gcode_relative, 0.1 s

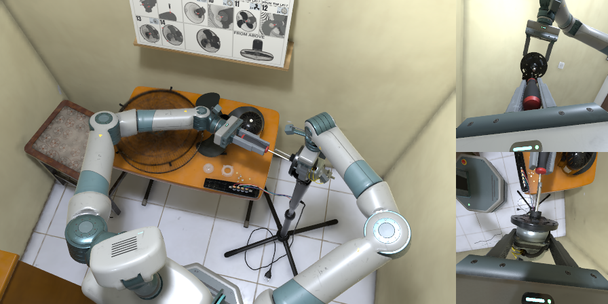R 640 -182 984, 0 -2 -100, 100 -2 0, 81. L 640 -15 954, 0 -100 3, -92 1 38, 30. Base. Camera 37 -263 2259, 37 24 -90, 50 -87 -3

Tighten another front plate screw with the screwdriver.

T1 G91 G1 X0.0 Y0.0 Z0.0 A0.0 B0.0 C0.0 S71.5
T2 G91 G1 X-0.3 Y0.1 Z0.0 A0.2 B-11.3 C0.0 S20.1
